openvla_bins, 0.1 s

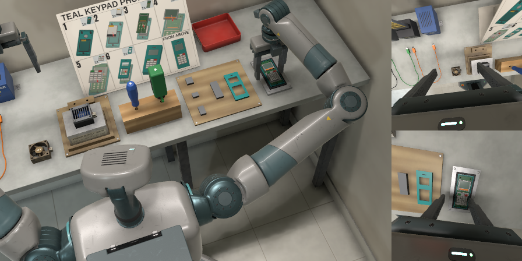R 247 -198 1614, 6 56 83, 95 -29 12, 74. L -530 -165 1389, 6 56 82, 95 -29 13, 128. Base. Camera 1286, -6 -56 -83

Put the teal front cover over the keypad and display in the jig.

110 131 126 128 128 128 147 128 128 128 128 128 128 255 128 128 128
